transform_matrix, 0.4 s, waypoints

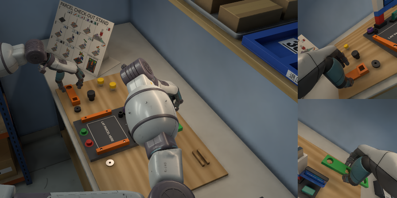R 745 86 224, 3 0 -100, 100 2 3, 32, tips 21 32 153, 30 84 154, 6 85 154. L 503 555 73, 4 0 -100, -100 1 -4, 53, tips 21 -22 153, 30 -94 155, 6 -95 155. Base. Camera 268 -699 1057, 35 67 -65, 90 -44 3
right matrix: -0.024 0.999 0.035 0.745 1.000 0.024 0.000 0.086 0.000 0.035 -0.999 0.224; gripper: 0.032; thumb: 0.021 0.032 0.153; index: 0.030 0.084 0.154; middle: 0.006 0.085 0.154
left matrix: -0.006 -0.999 0.038 0.503 -1.000 0.006 0.003 0.555 -0.003 -0.038 -0.999 0.073; gripper: 0.053; thumb: 0.021 -0.022 0.153; index: 0.030 -0.094 0.155; middle: 0.006 -0.095 0.155
base: 0.000 0.000 0.000

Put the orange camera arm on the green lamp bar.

right matrix: -0.015 0.999 0.042 0.723 1.000 0.015 0.001 0.191 0.001 0.042 -0.999 0.328; gripper: 0.017; thumb: 0.025 0.060 0.144; index: 0.030 0.065 0.148; middle: 0.006 0.076 0.151
left matrix: -0.006 -0.999 0.039 0.503 -1.000 0.007 0.002 0.555 -0.002 -0.039 -0.999 0.073; thumb: 0.022 -0.022 0.153
